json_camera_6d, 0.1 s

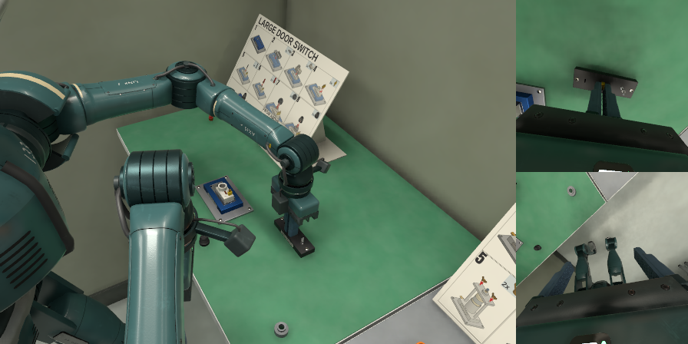R -103 166 560, -1 76 65, 6 65 -75, 110. L 73 124 918, -1 76 65, 49 57 -66, 5. Base. Camera 721, 1 -76 -65
{"right": {"position": [-0.103, 0.166, 0.560], "rotation": [0.998, -0.033, 0.053, 0.061, 0.654, -0.754], "gripper": 0.110}, "left": {"position": [0.073, 0.124, 0.918], "rotation": [0.873, -0.311, 0.376, 0.488, 0.572, -0.660], "gripper": 0.005}, "base": [0.000, 0.000, 0.000]}

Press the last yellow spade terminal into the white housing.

{"right": {"position": [-0.103, 0.166, 0.560], "rotation": [0.998, -0.033, 0.053, 0.061, 0.654, -0.754], "gripper": 0.110}, "left": {"position": [0.071, 0.111, 0.909], "rotation": [0.873, -0.311, 0.376, 0.488, 0.573, -0.658], "gripper": 0.000}, "base": [0.000, 0.000, 0.000]}
